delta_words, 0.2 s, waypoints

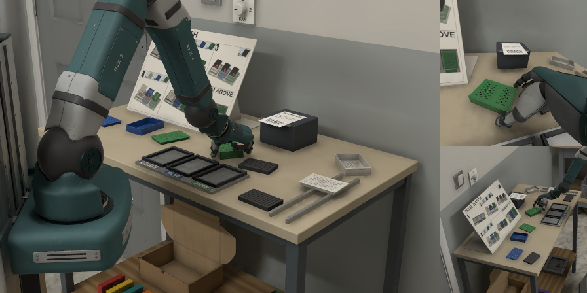R 31 563 1460, -16 81 57, 96 0 27, 54, tips 15 0 125, 15 94 126, 6 43 74. Base. Camera 581, 0 35 94, 100 0 0

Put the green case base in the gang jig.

R down 2 tipaway 0t500501500i500500500m500500500 B500500500
